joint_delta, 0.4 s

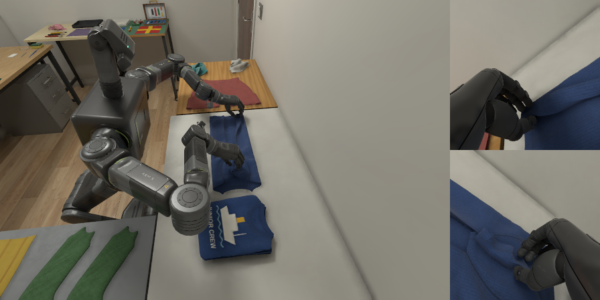R joints 100 39 -100 133 -145 89 -81, 464 -95 41, 21 0 -98, 98 0 21, 15, tips 15 32 125, 21 61 125, 4 62 125, -12 62 122, -27 64 109. L joints 80 68 -84 130 19 -65 80, 520 247 34, 38 0 -93, -93 -1 -38, 14, tips 15 -32 124, 21 -61 125, 4 -62 125, -12 -62 122, -27 -64 109. Torso joints 180. Base. Camera 403 -666 709, 3 70 -72, 100 -7 -2

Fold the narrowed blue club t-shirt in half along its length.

R512493525456595475458508t500496500i500504500m500505500r500503500l500505500 L560471505455680469413508t500504500i500495500m500495500r500495500l500495500 B500500500
